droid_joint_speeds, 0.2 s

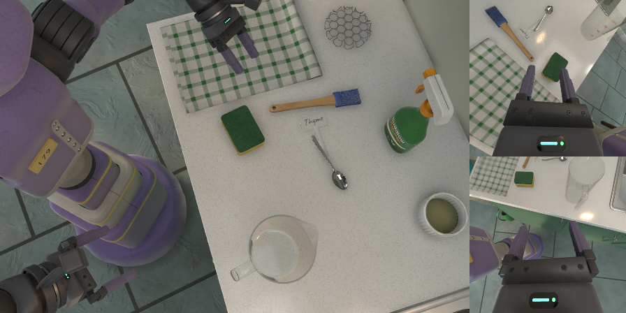R joints 53 52 -9 132 -81 87 1, 309 -103 265, 37 70 -60, 90 -43 5, 68. L joints -22 50 55 129 -97 75 5, 309 321 168, 76 -26 -60, -16 -96 22, 40. Torso joints 406. Camera 479 -57 939, -12 24 -96, 88 47 1

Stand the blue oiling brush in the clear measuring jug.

[0.00, 0.00, 0.00, 0.00, 0.00, 0.00, 0.00, 0.00, 0.10, 0.23, -0.95, 0.05, -1.25, -0.45, 0.96, 0.41, 0.000]
